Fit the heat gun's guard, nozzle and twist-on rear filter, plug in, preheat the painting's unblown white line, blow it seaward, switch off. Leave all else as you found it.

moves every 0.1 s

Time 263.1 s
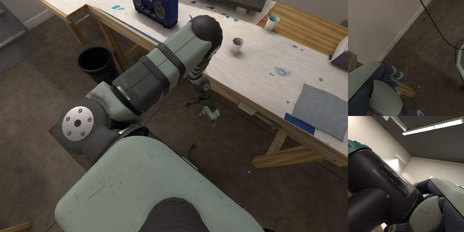C567 R602574229448566555487431571059t512505604i520582606m503572605r488568604e583591148 L545667317494600494428500570042t512498604i513424605m505463563r491466555e517560326 E539567

hold
L499501500
R497501501e504495500 L499504500e505496493
R497505501e504499501 L499507500e506500494
R498509500e505502500 L498510500e506502493
R498511500e504503500 L499513500e506505493
R497515500e504507500 L499518500e505510493
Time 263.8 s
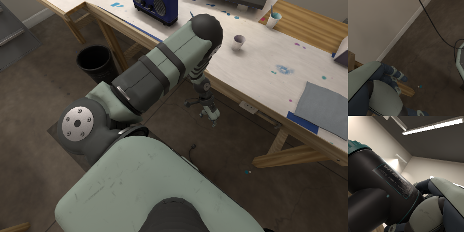C567 R602574228448566555487431571059t512505604i520582606m503572605r488568604e583590148 L545667317494600494428500570042t512498604i513424605m505463563r491466555e517559326 E539567

R497518501e504510500 L499520500e505513493
R498522501e504514500 L498524500e505516493
R498524501e504516500 L499526501e506518493
R498526500e503516499 L499529501e506521493
R497529500499500500500e501516498 L499531500e505523494
